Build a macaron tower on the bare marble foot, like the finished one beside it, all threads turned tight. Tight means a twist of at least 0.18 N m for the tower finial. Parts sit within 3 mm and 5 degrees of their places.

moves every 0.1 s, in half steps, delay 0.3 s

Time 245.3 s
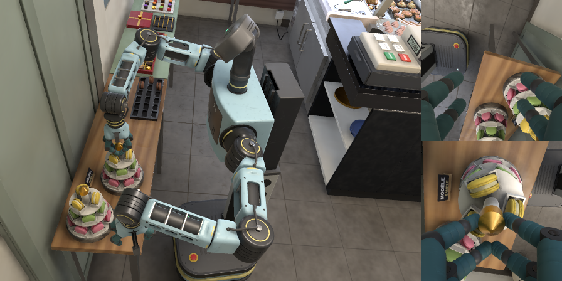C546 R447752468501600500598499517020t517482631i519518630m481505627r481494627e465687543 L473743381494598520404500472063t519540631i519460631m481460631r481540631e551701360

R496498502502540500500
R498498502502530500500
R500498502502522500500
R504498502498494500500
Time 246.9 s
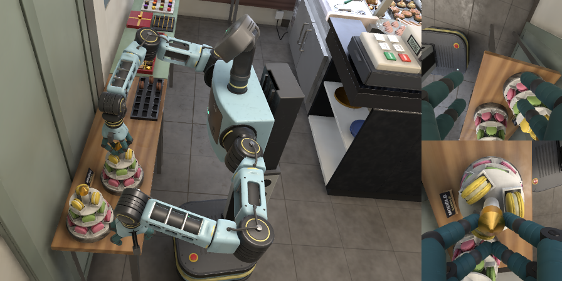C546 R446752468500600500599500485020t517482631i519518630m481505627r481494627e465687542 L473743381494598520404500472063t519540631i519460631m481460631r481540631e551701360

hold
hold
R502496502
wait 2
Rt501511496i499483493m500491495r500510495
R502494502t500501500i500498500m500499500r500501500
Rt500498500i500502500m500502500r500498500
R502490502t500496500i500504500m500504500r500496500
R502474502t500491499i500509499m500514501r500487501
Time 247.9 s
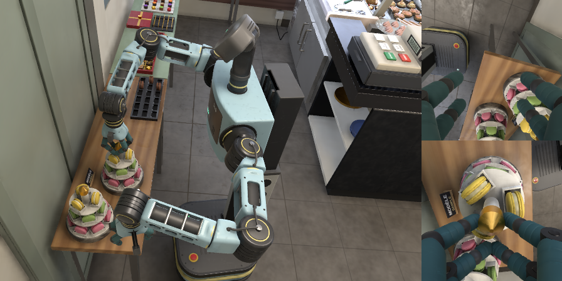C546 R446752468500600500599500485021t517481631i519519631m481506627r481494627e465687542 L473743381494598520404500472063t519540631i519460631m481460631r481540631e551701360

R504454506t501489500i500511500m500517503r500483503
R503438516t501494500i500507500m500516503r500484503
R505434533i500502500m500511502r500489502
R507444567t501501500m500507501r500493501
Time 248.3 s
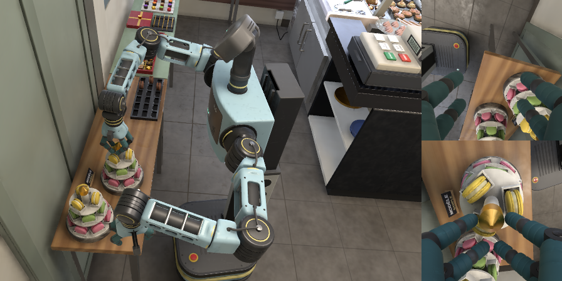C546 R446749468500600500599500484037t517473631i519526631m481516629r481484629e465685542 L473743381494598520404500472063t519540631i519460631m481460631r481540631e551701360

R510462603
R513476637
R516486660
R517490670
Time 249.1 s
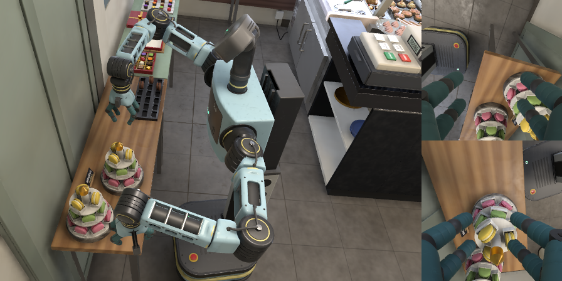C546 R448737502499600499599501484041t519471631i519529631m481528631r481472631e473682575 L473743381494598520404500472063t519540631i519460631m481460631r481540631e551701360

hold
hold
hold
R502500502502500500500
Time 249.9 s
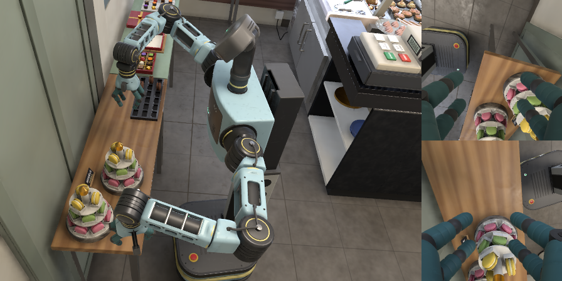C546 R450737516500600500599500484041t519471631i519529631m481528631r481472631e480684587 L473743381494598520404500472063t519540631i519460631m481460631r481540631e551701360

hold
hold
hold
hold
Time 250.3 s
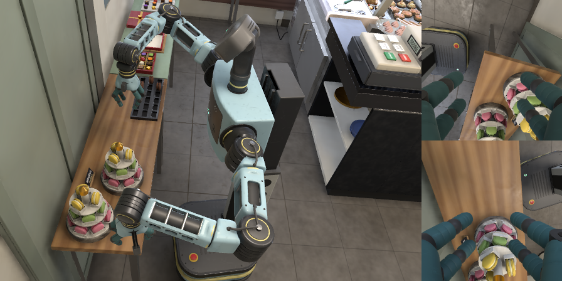C546 R450737516500600500599500484041t519471631i519529631m481528631r481472631e480684587 L473743381494598520404500472063t519540631i519460631m481460631r481540631e551701360

hold
hold
hold
hold
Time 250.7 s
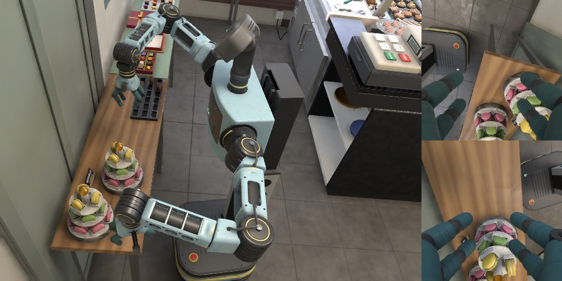C546 R450737516500600500599500484041t519471631i519529631m481528631r481472631e480684587 L473743381494598520404500472063t519540631i519460631m481460631r481540631e551701360

done
